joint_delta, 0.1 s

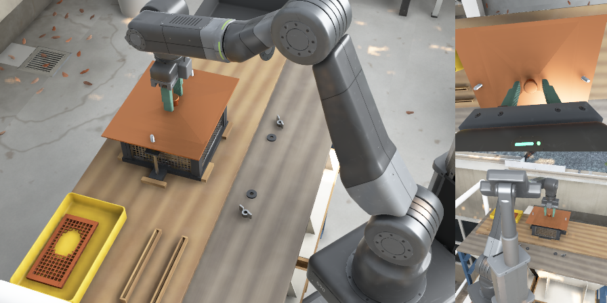R joints 65 39 65 0 76 -13, 246 -543 1006, 1 0 -100, -79 -62 0, 46. Torso joints 418. Camera 689 357 1894, -37 -57 -73, -83 55 -1

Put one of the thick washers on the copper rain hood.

R499491492498515504500
